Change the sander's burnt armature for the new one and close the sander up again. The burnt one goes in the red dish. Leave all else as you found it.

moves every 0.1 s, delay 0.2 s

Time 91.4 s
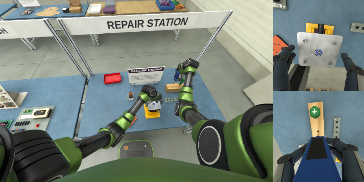C558 R596677399498600499510499400035t500473644i512525645m488525646e571634300 L537693338500600500599500511125t500572646i512430647m488430647e465645269 E496558

hold
Lt500497500i500504500m500504500
Lt500489500i500512500m500512500
hold
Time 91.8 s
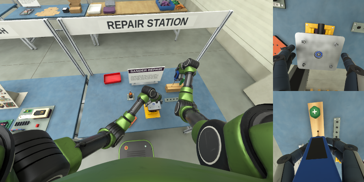C558 R596677399498600499510499400035t500473644i512525645m488525646e571634300 L537695338500600500599500511123t500571646i512431647m488431647e465645269 E496558

Lt500495500i500502500m500502500
Lt500479504i500515503m500515503
Lt500458502i500531503m500531503
Lt500448497i500541500m500541500
Li500541500m500541500
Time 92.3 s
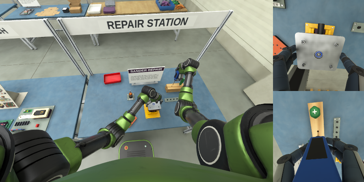C558 R596677399498600499510499400035t500473644i512525645m488525646e571634300 L537695338500600500599500511110t500564646i512437647m488437647e465645269 E496558

Lt500448494i500543498m500543498
hold
Lm500544498
L498497498500500501500
L499496498500500502500
L499495499
L499495499500500502500
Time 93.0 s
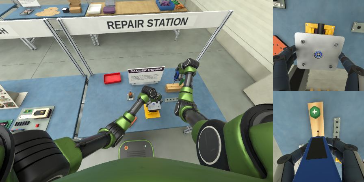C558 R596677399498600499510499400035t500473644i512525645m488525646e570634300 L537695338500600500599500511107t500562646i512438647m488438647e465645269 E496558

L498495499
L498495498
L499496498500500499500
L499496498
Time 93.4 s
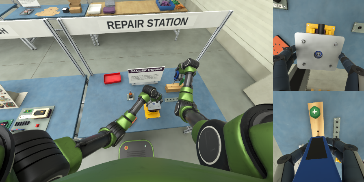C558 R596677399498600499510499400035t500473644i512525645m488525646e571634300 L537694338497600500599503511107t500562646i512438647m488438647e466645269 E496558

L499495499500499498500
L499495499500500498500
L499496499500500498500
hold
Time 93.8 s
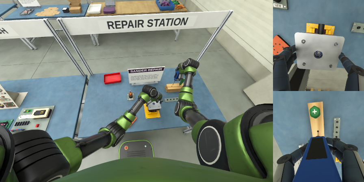C558 R596677399498600499510499400035t500473644i512525645m488525646e571634300 L537693338499600500599501512107t500562646i512438647m488438647e466645269 E496558

hold
hold
hold
L499498498
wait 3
R498504499 L498489499
R498511499 L497481498
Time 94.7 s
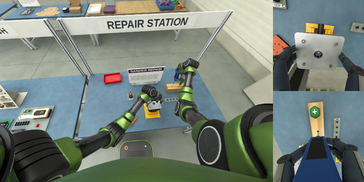C558 R596677399498600499510499400035t500473644i512525645m488525646e571634300 L537692338500600499599500511107t500562646i512438647m488438647e465645269 E496558

R498517498 L489477497
R498519498 L478480494
R498523498 L460488491
R498528498 L446494488
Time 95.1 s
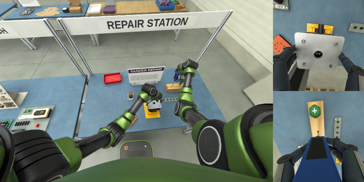C558 R596680399498600499510499400035t500473644i512525645m488525646e570634300 L536688338500600500599500511107t500562646i512438647m488438647e465645269 E496558

R498530498 L436500485500501500500
R499528498 L433501484
R499523498 L432501484
R499518498t500533486i500475491m500475491 L433503485500501501500
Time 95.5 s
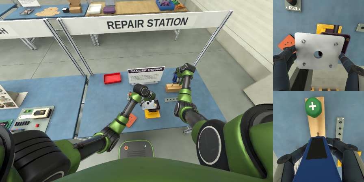C558 R596690399498600499510499400035t500473644i512525645m488525646e570635299 L521685335501600500599499511107t500562646i512438647m488438647e456649262 E496558

R499510498t500512497i500491498m500491498 L435510486
Rt500499500i500501500m500501500 L440520486500501501500
Rt500498500i500502500m500502500 L450536488
Rt500498500i500503500m500503500 L461549491
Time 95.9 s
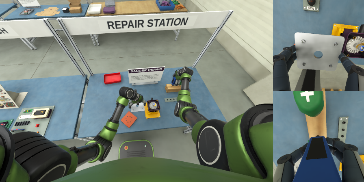C558 R596698399498600499510499400037t500472644i512525646m488525646e570634300 L495688330500600500600500510107t500562646i512438647m488438647e445652248 E496558

Rt500497500i500503500m500503500 L473558493
R499497499t500489500i500511500m500511500 L481560496
R500489499t500489501 L488558497
R500477499t500494501 L493551498
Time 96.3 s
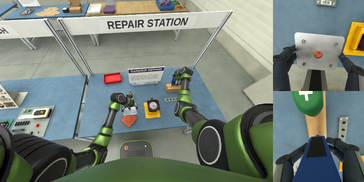C558 R596697399498600499510499400042t500469644i512528646m488528646e571634300 L483702328500600500600500509107t500562646i512438647m488438647e443653243 E496558

R500466499 L497540498
R499458499 L498528499
R499448498 L499518499
R499440498 L499512499
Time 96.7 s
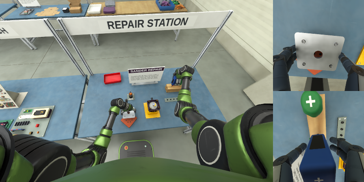C558 R596692399498600499510499400061t500460645i512538646m488538646e571635299 L480721327500600499600500509107t500562646i512438647m488438647e443653242 E496558

R499443499 L500509499
R498453497t500504500i500496500m500496500 L500508499t500460499i500533501m500533501
R491471488t500512500i500488500m500488500 L500505499t500487502i500511502m500511502
R481486475t500512500 Lt500501500i500499500m500499500
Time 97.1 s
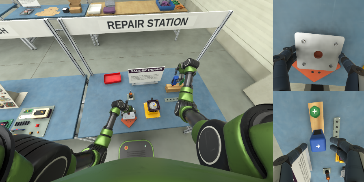C558 R596673399499600500510500400061t500460645i512538646m488538646e571634301 L480726327500600500600500509107t500562646i512438647m488438647e443653243 E496558

R470496460t500512500i500489500m500488500 Lt500502500i500498500m500498500
R462499450t500502500i500500501m500499500 Lt500503500i500497500m500497500
R458500445t500511497i500492498m500491498 Lt500503500i500497500m500497500
R457501443t500503500i500497500m500497500 L499498499t500507500i500495500m500495500
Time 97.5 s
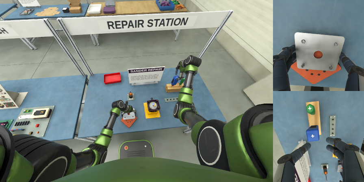C558 R590666390499600500510500400035t500473645i512526646m488525646e566640293 L480728327500600500600500509113t500565646i512435647m488435647e443653243 E496558

R456504445499499501500t500504501i500496501m500496501 L499488499
R455507447499496500500i500497501m500498501 L499475500t500496500i500505500m500505500
R453512450498491500500t500514495i500489497m500489497 L499462499500502500500t500488500i500512500m500512500
R451515452498486499500t500501500i500498500m500499500 L499453499500505500500i500511500m500511500
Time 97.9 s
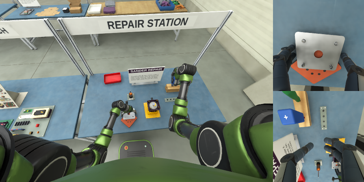C558 R577667374499600500510500400027t500478645i512523646m488522646e561647280 L480727327500600500600500509124t500571646i512430647m488430647e443653243 E496558

R450518454498484499500 L500445499500508500500t500489500i500510500m500510500
R449520455498483499500 L501440500500510500500t500489501i500508501m500508501
R449522456498482499500t500497501 L507441503502513499500t500498500i500502500m500502500
R451523458498482499500 L514448506504516497500t500492500i500506500m500506500
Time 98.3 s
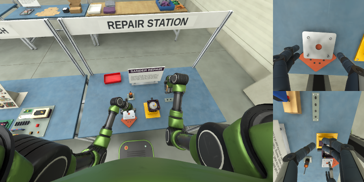C558 R558672356500600498525498403021t500481645i512519646m488519646e554652260 L480710327500600500600500503096t500557646i512444647m488444647e443653243 E496558

R459525465498485499500 L519463508510521493500t500474497i500520499m500520499
R470527474499489500500 L521476508515524489500t500495500i500504500m500504500
R482529483499494500500 L523488509519527486500t500510499i500494499m500494499
R490528490 L526493510521527484500
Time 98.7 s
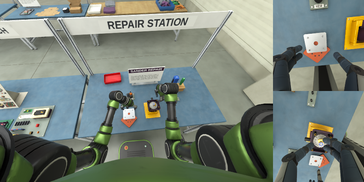C558 R542681343503600496544495410023t500479646i512520647m488520647e553653247 L485693330505600507598496483065t500539646i512457647m488457647e444653246 E496558

R496520496 L528498512521527484500
L530500514521527484500t500503500
L531501515521527484500i500499500m500499500
L531501515521528484500
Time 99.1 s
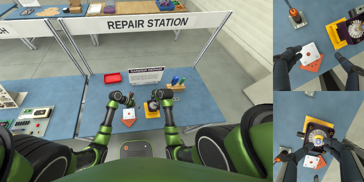C558 R539689340503600495547494412023t500479646i512520647m488520647e553653243 L495691334528593525586487450089t500554645i512448646m488448646e444653246 E496558

L531502514521528484500
L531502515521527484500
L530503515521526484500
L528503515520525485500
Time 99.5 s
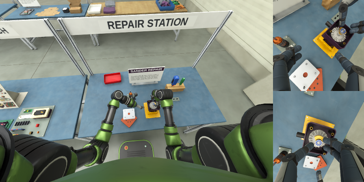C558 R539690340503600495547495412023t500479646i512520647m488520647e553653243 L506691340554577532562489422090t500554645i512447646m488447646e445652252 E496558

L526507515515519489500
L524511516509512494500
L522516515504505497500
L518517514502502499500
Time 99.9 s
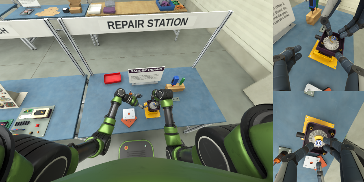C558 R539690340503600495547495412023t500479646i512520647m488520647e553653243 L515692344573561530540498408090t500554645i512447646m488447646e447651260 E496558

L514515511
L509511508
L505506504
L502503501
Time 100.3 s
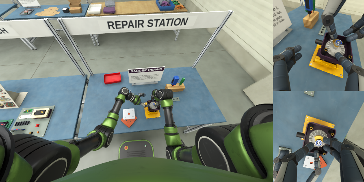C558 R539690340503600495547495412023t500479646i512520647m488520647e553653243 L523698350576558529535500406090t500554645i512447646m488447646e451648269 E496558

hold
hold
hold
hold
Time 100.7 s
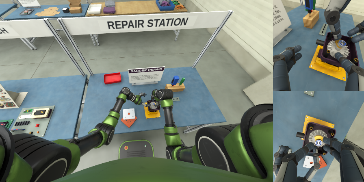C558 R539690340503600495547495412023t500479646i512520647m488520647e553653243 L524700351576558529535500406090t500554645i512447646m488447646e451648270 E496558

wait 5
R500500499 L500500499
hold
hold
hold
R501507499500498500500
R502514498500497501500
R503519498500497501500
R502517498500498500500
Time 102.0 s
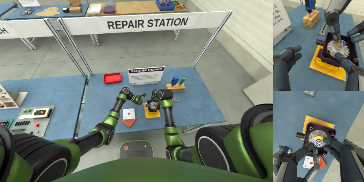C558 R539692340503600495548495413023t500479646i512520647m488520647e553653242 L524700351576558529535500406090t500554645i512447646m488447646e451647271 E496558

R501515499
R500512499
R500508499
hold
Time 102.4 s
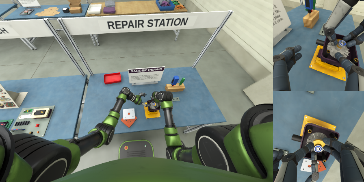C558 R540697340503600495550495414024t500479646i512520647m488520647e553653242 L524700351576558529535500406090t500554645i512447646m488447646e451647271 E496558

hold
Rt500504500i500501500m500496500
Rt500505500m500495500
Rt500505500m500499500
Rt500509496i500493498m500493497
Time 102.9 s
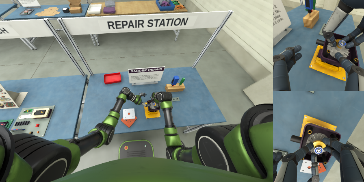C558 R540698340503600495550494414020t500481646i512519646m488519647e553653242 L524700351576558529535500406090t500554645i512447646m488447646e451648271 E496558

Rt500518491i500485495m500485494
Rt500525487i500479492m500479491
Rt500523488i500481492
Rt500523488i500481492m500480492
hold
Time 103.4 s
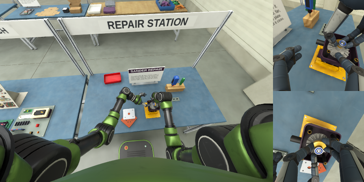C558 R540699340503600495550494414016t500484644i512516646m488518646e553653241 L524700351576558529535500406090t500554645i512447646m488447646e451647270 E496558

R500496499t500523489
R500492499
R500489499
R500487499
L500499499
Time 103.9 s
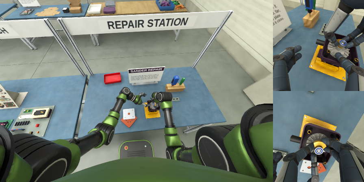C558 R540698339503600495550494414016t500484644i512517646m488518646e553653241 L524700351576558529535500406090t500554645i512447646m488447646e451648270 E496558

hold
hold
hold
Lt500499500
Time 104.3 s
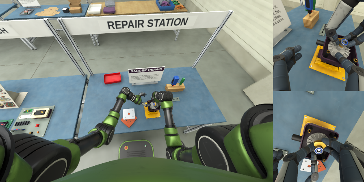C558 R540696339503600495550494414016t500484644i512517646m488518646e553653241 L524699351576558528535500406091t500555645i512447646m488447646e451647270 E496558

R500496499
R500495499
R500494499
hold
R500494500 Lt500498500
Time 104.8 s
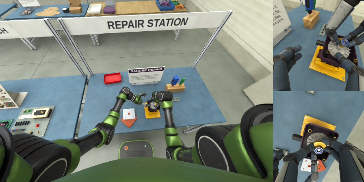C558 R540696339503600495550494414016t500484644i512516646m488518646e553653241 L524699351577558528535499406091t500555645i512447646m488447646e451647271 E496558

Lt500498501
hold
hold
Lt500501500
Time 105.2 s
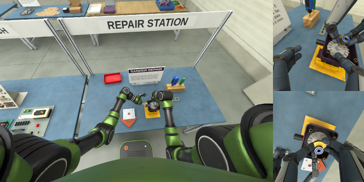C558 R540694340503600496550495414016t500484644i512517646m488518646e553653242 L524700351576558528535500406090t500553646i512447646m488447646e451647271 E496558

hold
R499500498
hold
R499500498
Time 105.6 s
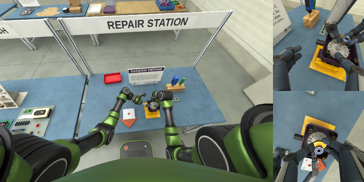C558 R540694340503600495550495414016t500484644i512517646m488518646e553653242 L524700351576558529535500406090t500554646i512447646m488447646e451647270 E496558

R500500498
hold
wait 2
R499503499
R499505499
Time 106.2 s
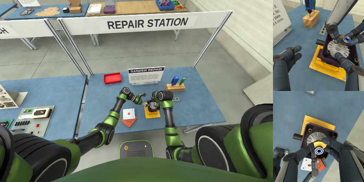C558 R540694339503600495550495414016t500484644i512517646m488517646e553653242 L524700351576558529535500406090t500554646i512447646m488447646e451647271 E496558

R500505499
R500502499t500522490i500480492m500479491
hold
hold
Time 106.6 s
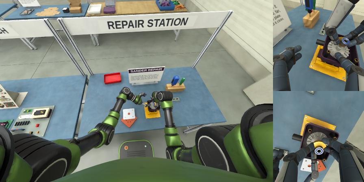C558 R540696339503600495550494414016t500484644i512517646m488517646e553653241 L524700351576558529535500406090t500554646i512447646m488447646e451648270 E496558

hold
hold
hold
R500498499
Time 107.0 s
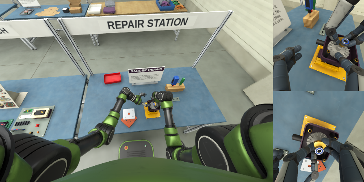C558 R540696339503600495550495414016t500484644i512516646m488517646e553653241 L524700351576558529535500406090t500554646i512447646m488447646e451647271 E496558

hold
hold
hold
R500504499
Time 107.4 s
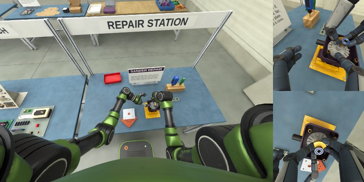C558 R540696339503600495550495414016t500484644i512516646m488517646e553653241 L524700351576558529535500406090t500554646i512447646m488447646e451647270 E496558

R500509499t500517493i500485494m500484494
Rt500506498i500495498m500494498
Rt500499500i500501500m500501500
Rt500498500i500502500m500502500
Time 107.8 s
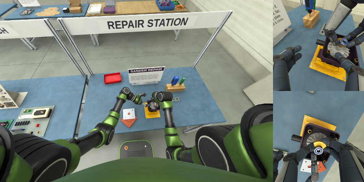C558 R540698339503600495550494414017t500483645i512517646m488517646e553653241 L524700351576558529535500406090t500554646i512447646m488447646e451647271 E496558

R499500499t500498500i500503500m500503500
Rt500497500i500504500m500504500
Ri500505500
hold
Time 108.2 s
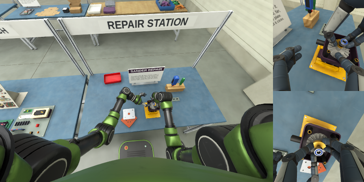C558 R540698340503600495550494414022t500480645i512518646m488520647e553653241 L524700351576558529535500406090t500554646i512447646m488447646e451647270 E496558

Ri500505501
Ri500505501
Ri500506501 Lt500500499
Ri500506501
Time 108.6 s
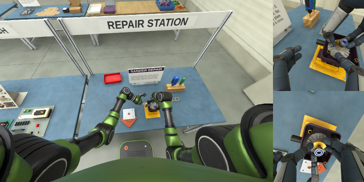C558 R540698340503600495550494414026t500478645i512519645m488523647e553653241 L524700351576558529535500406090t500554646i512447646m488447646e451647270 E496558

R501499498i500506501
R501494498i500506501
R500489498
R499485499
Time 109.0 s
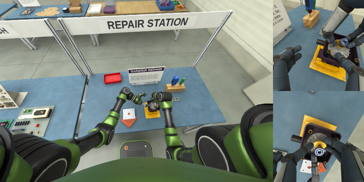C558 R540698339503600495550494414027t500478645i512522646m488523647e553653241 L524700351576558529535500406090t500554645i512447646m488447646e451648270 E496558

R497484499i500500501
R495484499t500498500i500498500 Lt500500501
R493485499
R494490499
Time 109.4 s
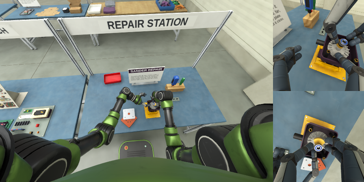C558 R539693339503600495550495414029t500478645i512525647m488523647e553653242 L524700351576558529535500406090t500554645i512447646m488447646e451647271 E496558

R496494499
Rt500499500
hold
hold
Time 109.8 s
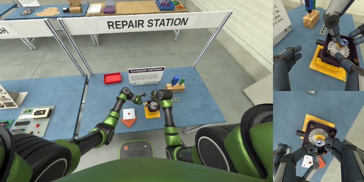C558 R538690339503600495550495414030t500476645i512524646m488523647e553653243 L524700351576558529535500406090t500554646i512447646m488447646e451647271 E496558

hold
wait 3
R500504498
R500508498
R499510498
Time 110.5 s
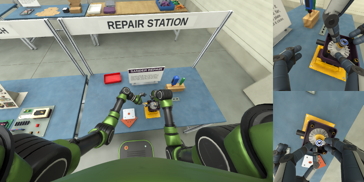C558 R538690339503600495550495414031t500476645i512524646m488523647e553653243 L524700351576558529535500406090t500554646i512447646m488447646e451647271 E496558

R499509498
hold
R500503499
hold
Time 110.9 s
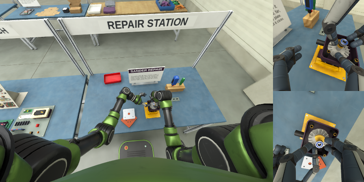C558 R538694339503600495550495414031t500476645i512524646m488523647e553653242 L524700351576558529535500406090t500554646i512447646m488447646e451647271 E496558

Rt500503500i500496500m500496500
Rt500504500i500495500m500495500
Rm500495500 Lt500499499
Rt500504500i500495500m500495500
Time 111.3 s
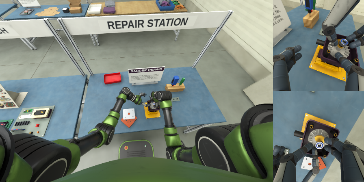C558 R538694339503600495550495414028t500477645i512522646m488521647e553653242 L524700351576558529535500406090t500554646i512447646m488447646e451647271 E496558

Rt500504500i500495500m500495500
Rt500504500i500495500m500495500
Rt500504501i500495500m500494500
Rt500501501i500495500m500499500
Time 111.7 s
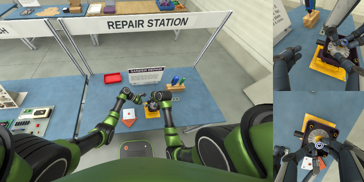C558 R538694339503600495550495414016t500482645i512516647m488515647e553653242 L524700351576558529535500406089t500553645i512447646m488447646e451647271 E496558

Rt500508497i500494498m500493497 Lt500501500
Rt500518491i500487494m500486493
Rt500525486i500481491m500480490 Lt500501501
hold
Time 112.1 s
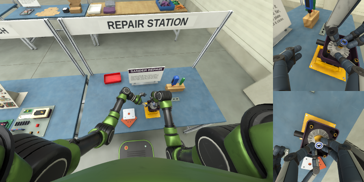C558 R538694339503600495550495414013t500484645i512514647m488514647e553653242 L524700351576558529535500406090t500554645i512447646m488447646e451647271 E496558

R500498499t500521489m500480491
R500494498m500479490
R500489499i500482491
R505482502501497501500
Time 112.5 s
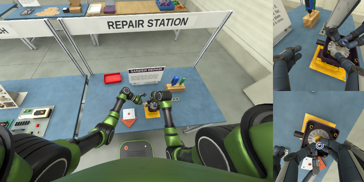C558 R538694339503600495550494414010t500487643i512513646m488514646e553653242 L524700351576558529535500406091t500554646i512447646m488447646e451647270 E496558

R512481507500493500500 L499499498
R525485515500487500500 L495494495
R535492522500482500500 L490488490t500497500i500505500m500505500
R542497525500479500500 L484481485t500489500i500513500m500513500
